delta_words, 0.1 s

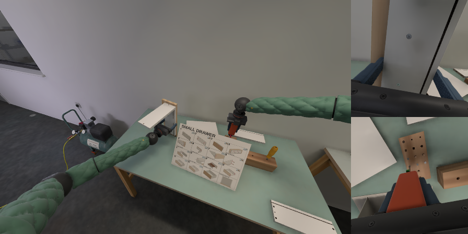R 399 611 621, 0 100 0, 93 0 -36, 42. L -46 647 740, 57 0 82, 82 0 -57, 100. Base. Camera 802, 0 63 78, 100 0 0

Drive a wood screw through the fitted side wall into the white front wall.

R left 2 up 28 near 1 tipaway 0 close 10 L up 1 tipaway 0 close 10 B500500500
